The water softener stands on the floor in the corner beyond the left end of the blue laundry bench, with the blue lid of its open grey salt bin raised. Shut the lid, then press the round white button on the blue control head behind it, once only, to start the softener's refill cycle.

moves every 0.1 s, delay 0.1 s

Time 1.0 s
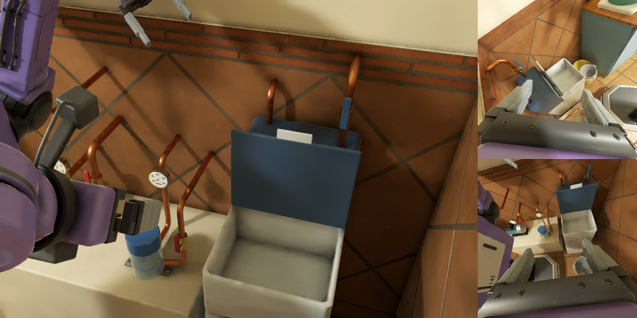C537 R465584341513567573597505478094e393573254 L463588479559565452420539454094e428538423

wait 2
L504501501500499500500
L509502502499498499500
R500500500 L517504503498496498500e500500503
L524506504498495497500e498499504
L531508505498493497500e498499505
L537509507498491496500e500499505
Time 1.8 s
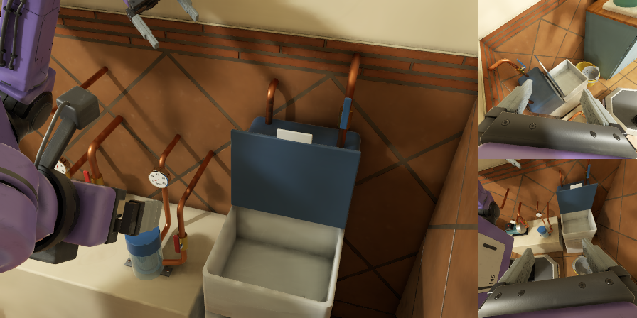C537 R465584341513567573597505478094e393573254 L468590480562563453423539450094e428538424

L543511507497489496500e500499506
L548514507497488496500e500499507
L551517507497487496500e500500508
L554519506498485496500e500500508
L556520505498484497500e500500508
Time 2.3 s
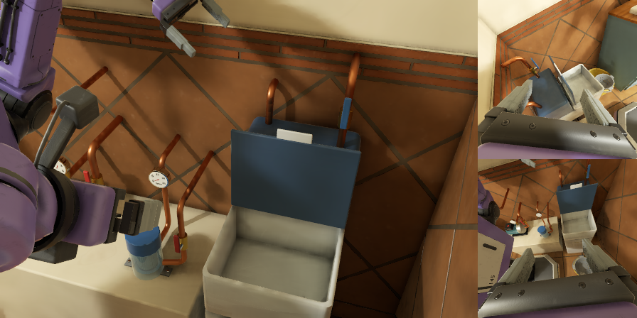C537 R465584341513567573597505478094e393573254 L487595482572557460433540438094e428538427

L556522503499483498500e499499508
L555523500499482499500e499499508
L553524497500482499500e499499507
L550523494501482500500e498499507
L546523490502482501500e498500507
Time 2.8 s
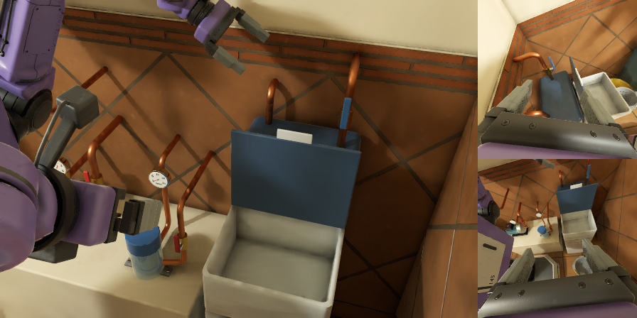C537 R465584341513567573597505478094e393573254 L512605483581554478451540422094e429538431

L541521487502482502500e497499507
L536519483503482503500e497499507
L531516481503483503500e497499508
L526513478503484504500e497499507
L520510477503485504500e497499507
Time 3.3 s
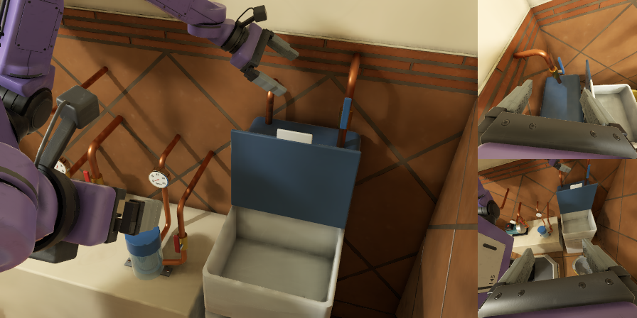C537 R465584341513567573597505478094e393573254 L530614478582557501472541413094e428538435

L515507475503485504500e496499506
L509504475503486505500e495500506
L505502475503488505500e496499506
L502499477503489504500e497499506
L500499478502491504500e498500505
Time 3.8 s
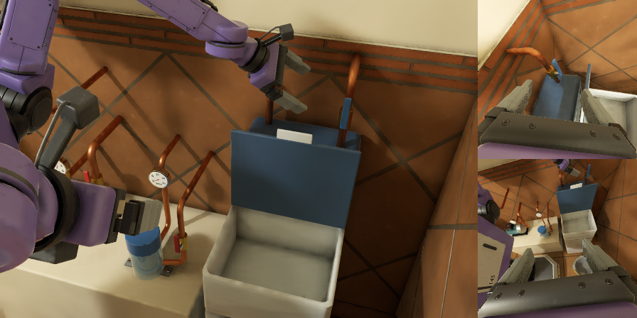C537 R465584341513567573597505478094e393573254 L536617467576562521488544411094e427537438

L498498480502492504500e498500505
L497497483501493503500e498500504
L496496486501494503500e498500504
L497497489501496502500e499500503
L498498493501497502500
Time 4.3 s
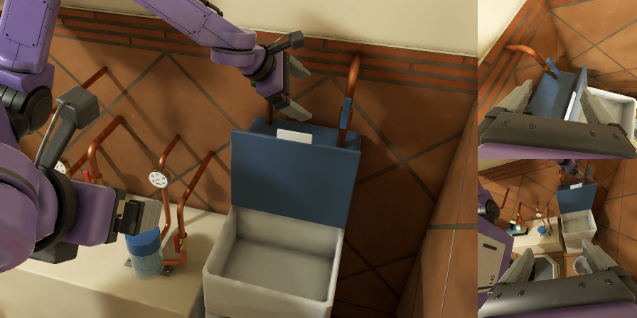C537 R465584341513567573597505478094e393573254 L535616459569565531497546411094e426537439

L499499496
L499500499
hold
hold
hold
L496516499499502506500
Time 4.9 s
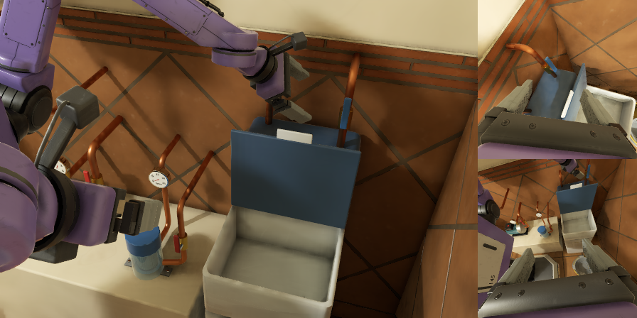C537 R465584341513567573597505478094e393573254 L535616457567566534498547412094e425537440

L492533499499505512472
L490550499499507517500
L492554501499508519460
L496552502499508518481
L500546504499507516483
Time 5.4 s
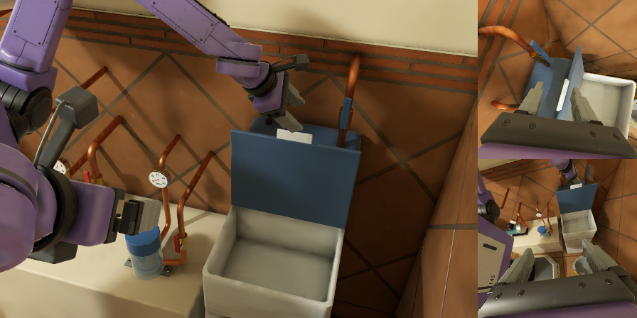C537 R464584341513567573597505478094e393573254 L532630457557577529485545412054e431541448

L504536504
L506526504500502505500
L503514496e510504491
L498505486501500499500e504497484
L492501476502500498500e500491475
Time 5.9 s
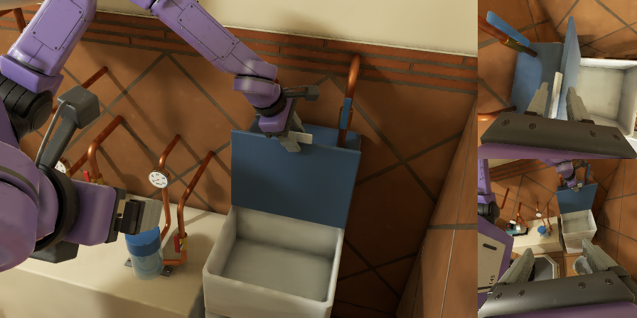C537 R465584341513567573597505478094e393573254 L533645458547585525473541413037e440549454

L490501468503500498503e499490470
L488504461503501498500e500490462
L486508456504501498503
L485513451504501497500
L484518449505501497500
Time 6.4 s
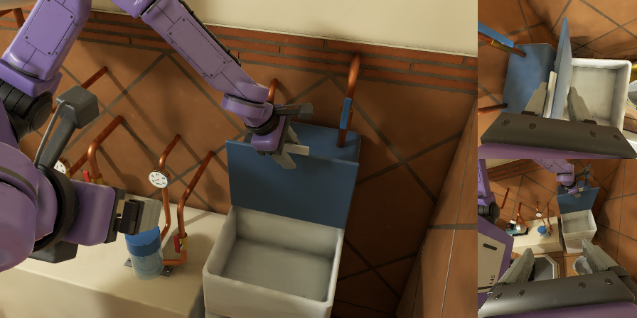C537 R465584341513567573597505478094e393573254 L529647444549582528473545415042e440545439

L484523449505501497500
L484528451505501498503
L485532454504500498500e505517443
L486536456504500497500e505522444
L487539459504501497500e508527453
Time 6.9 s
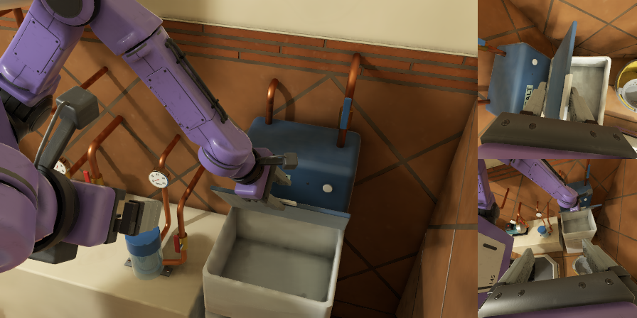C537 R465584341513567573597505478094e393573254 L522657422553578534475552419045e442548414

L488543462505501497503e516530470
L489546467505501498500e523533483
L491549471504501497500e527538489
L492551476504501497500e527542491
L493552479504501497503e525547491
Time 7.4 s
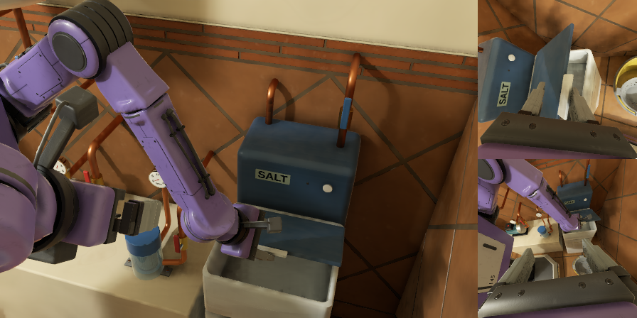C537 R465584341513567573597505478094e393573254 L517676406556573539476559423048e449562400

L495550484504501497500e521547491
L496547489504502498500e519546495
L498541494503502498500e514541495
L499534497503501498500e509534495
L499526499e506529495
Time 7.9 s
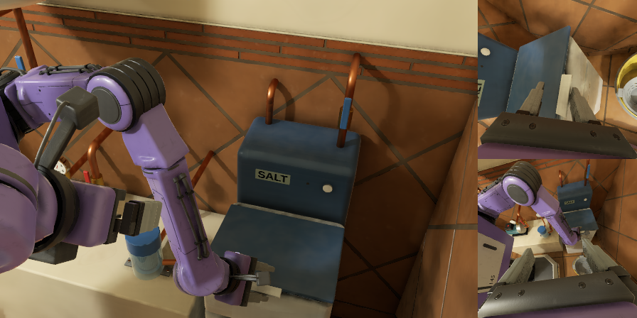C537 R465584341513567573597505478094e393573254 L515698399560568542477565427051e459582397

L500519500502500499500e505521499
L500512501
hold
hold
hold
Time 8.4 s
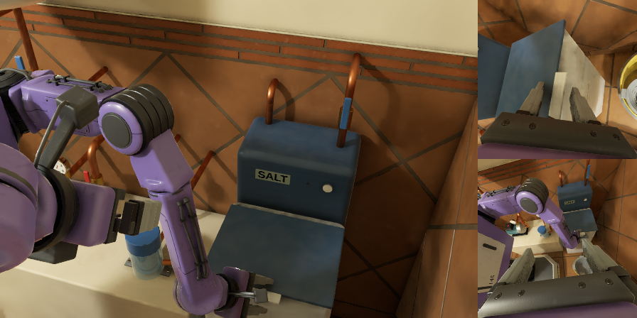C537 R464584341513567573597505478094e393573254 L515706399561566544478567429051e461591396

hold
L493493496
L486484491e497484502
L482469486e495472505
L486459487e494465509
L503455499501498501500
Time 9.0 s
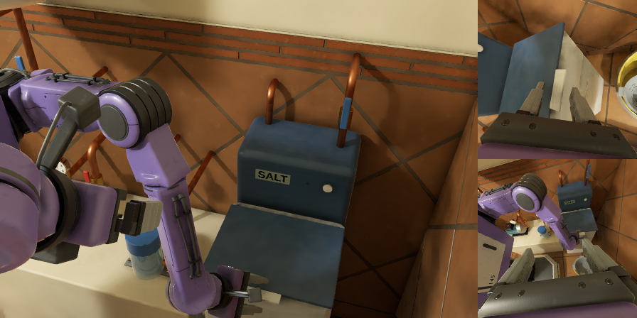C537 R465584341513567573597505478094e393573254 L511701397561566544478567429051e460586396

L522459515502497503494
L538468530503495504500
L545476538503495504481
L545484543503495503500
L544488545503495503483
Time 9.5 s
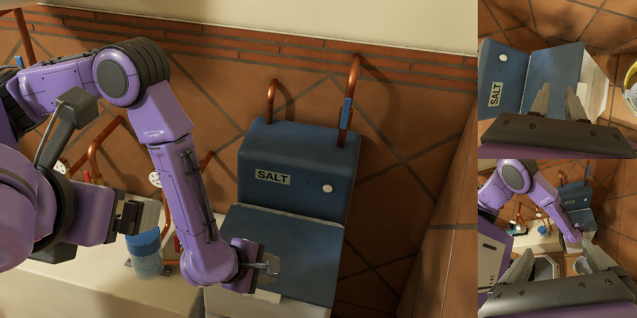C537 R465584341513567573597505478094e393573254 L520685403556567548479568430025e460575406

L542492547504496503500
L541494549503496503494
L539497552503496503500e510514524
L537498553503495503500e510518522
L533499552503496503500
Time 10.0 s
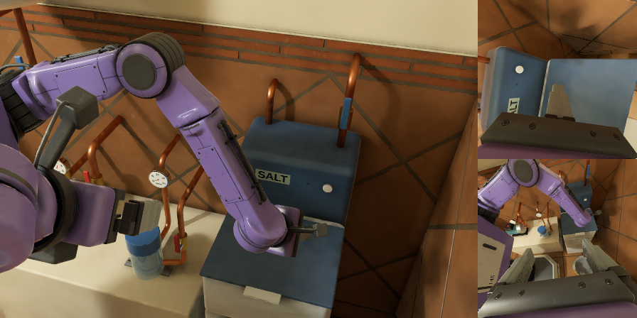C537 R465584341513567573597505478094e393573254 L539681424549567555480570432000e465579418

L529499550503496502500
L522500545
L516500537
L509500523
hold
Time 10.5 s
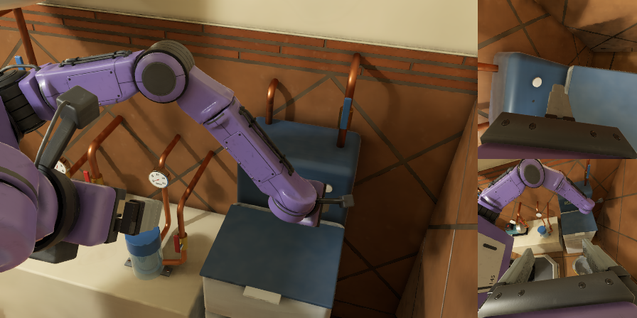C537 R465584341513567573597505478094e393573254 L551681445544567560481572433000e468586427

hold
hold
hold
L502499508
L505499516
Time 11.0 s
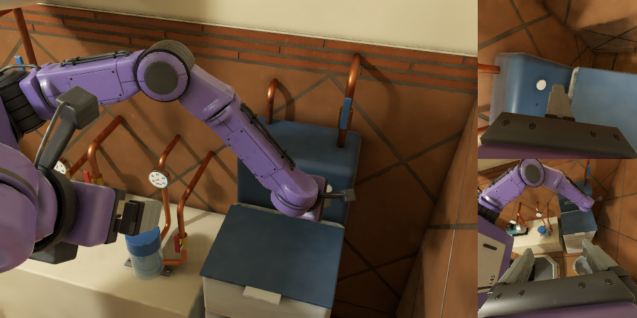C537 R465584341513567573597505478094e393573254 L552681447545567560481572433000e468586429

L507499522
L506500520
L504500516
L503500511
L503500509
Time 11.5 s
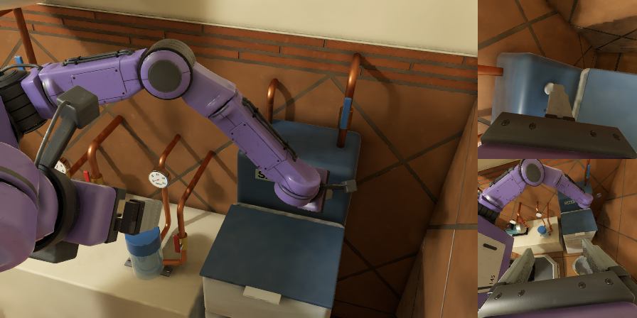C537 R465584341513567573597505478094e393573254 L554681455544567560481572433000e469588433

L502500508
hold
L501500504500500500500
hold
hold
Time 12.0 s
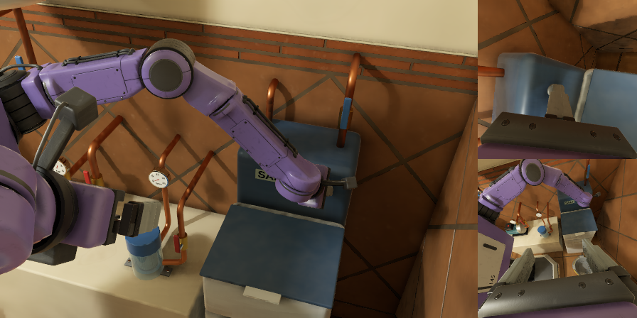C537 R464584341513567573597505478094e393573254 L555681457545567559481572433000e469588434

R500500501 L496498487
L489495471500500500515
L481489454e495479474
L475482448500500500540
L472475447501500500538
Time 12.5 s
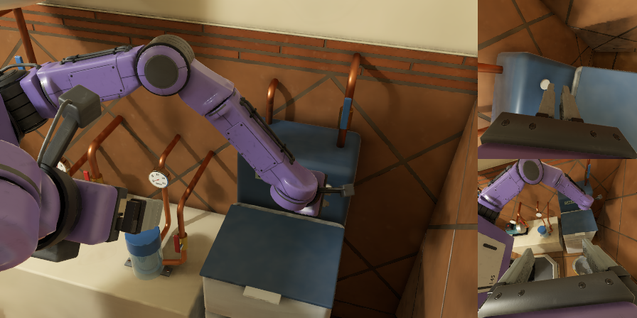C537 R465584342513567573597505478094e393573254 L551679447545567559481572433029e468585430

L470471450501500500539
R500500501 L472471458
L475473467
L484482480
L492491491
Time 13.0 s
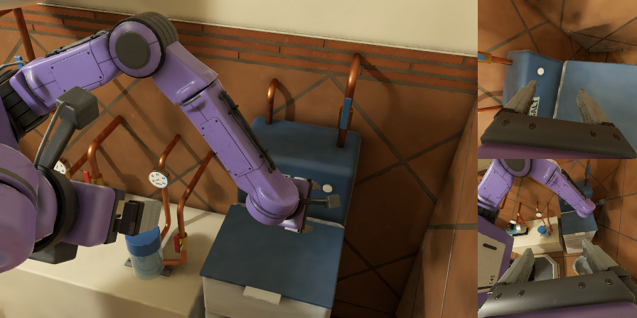C537 R464584341513567573597505478094e393573254 L539667428545566559481572434080e462571421

hold
hold
hold
hold
hold
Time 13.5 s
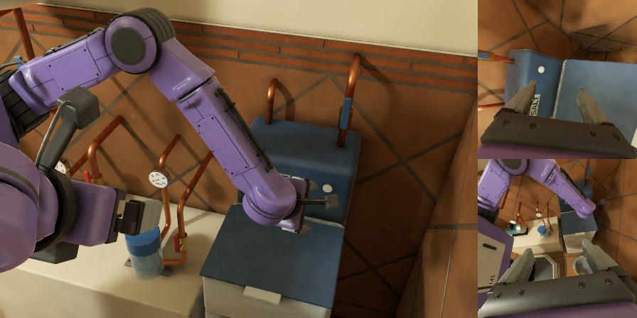C537 R465584341513567573597505478094e393573254 L538666426545567560481572434080e461569420

hold
L500500500
hold
hold
hold
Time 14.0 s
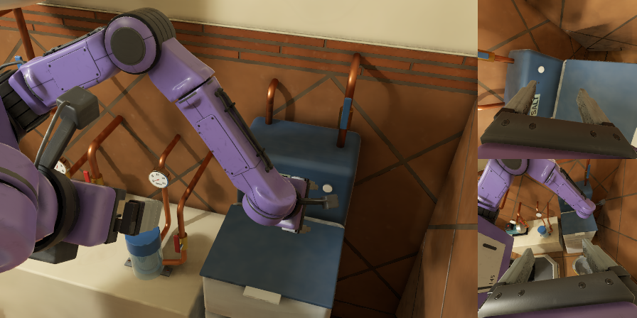C537 R465584341513567573597505478094e393573254 L538666426545567560481572434080e461569420

hold
hold
hold
hold
hold
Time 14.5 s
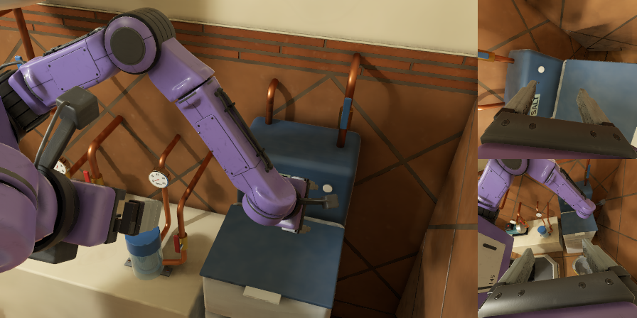C537 R464584341513567573597505478094e393573254 L538666426545567560481572434080e461569420

done
